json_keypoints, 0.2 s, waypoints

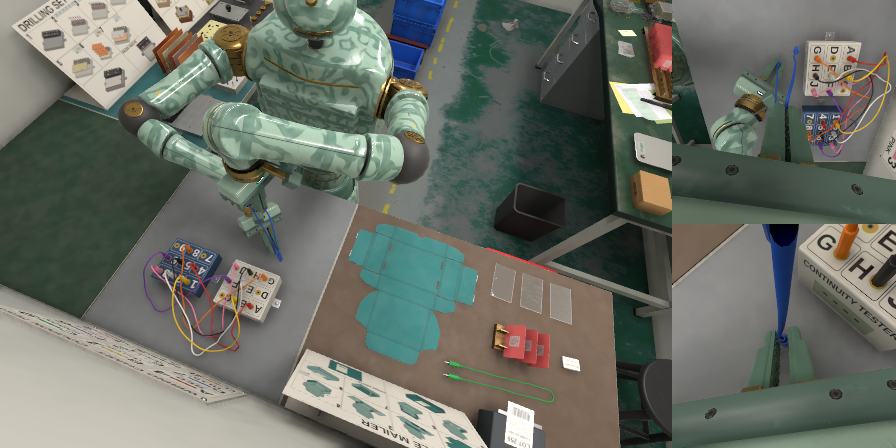R 489 32 41, 40 52 -75, 84 -55 7, 11. L 505 42 321, 0 0 -100, 98 -21 0, 2. Base. Camera 761 273 875, -44 -11 -89, -36 93 6
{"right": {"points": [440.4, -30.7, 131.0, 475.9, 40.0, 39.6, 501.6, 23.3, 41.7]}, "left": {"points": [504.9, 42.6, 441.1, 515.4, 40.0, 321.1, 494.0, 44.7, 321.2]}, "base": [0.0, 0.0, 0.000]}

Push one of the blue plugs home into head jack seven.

{"right": {"points": [440.3, -30.7, 131.0, 480.3, 37.2, 40.0, 497.0, 26.3, 41.4]}, "left": {"points": [504.9, 42.6, 441.2, 514.5, 40.2, 321.2, 494.9, 44.5, 321.2]}, "base": [0.0, 0.2, 0.000]}
